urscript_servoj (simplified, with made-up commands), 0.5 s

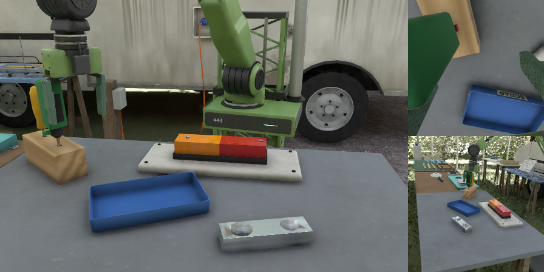R joints 14 32 98 -1 48 103, 830 -189 152, 3 -2 -100, -90 44 -4, 104. Torso joints 571. Base. Camera 1455 323 383, -88 -31 -35, -33 94 -1
servoj([0.2381, 0.5535, 1.7163, -0.0136, 0.8359, 1.7973])
rq_move(1)
set_torso([0.571])
set_base([0.000, 0.000, 0.0000])

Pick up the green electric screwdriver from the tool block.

servoj([0.2517, 0.6028, 1.6182, 0.0037, 0.9199, 1.7727])
rq_move(78)
set_base([0.000, 0.000, -0.0001])
